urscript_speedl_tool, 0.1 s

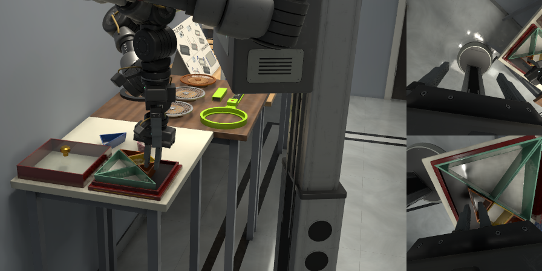R -132 765 1580, -10 99 2, -96 -10 26, 18. L -97 537 1281, 0 100 0, -10 0 99, 110. Camera 821, 1 39 92, 100 -2 0

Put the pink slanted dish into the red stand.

speedl(in_tool([-0.066, 0.025, -0.026, -0.01, 0.00, -0.05]), a=5) # right
rq_move(213) # right
speedl(in_tool([0.000, 0.000, 0.000, 0.00, 0.00, 0.00]), a=5) # left
rq_move(0) # left
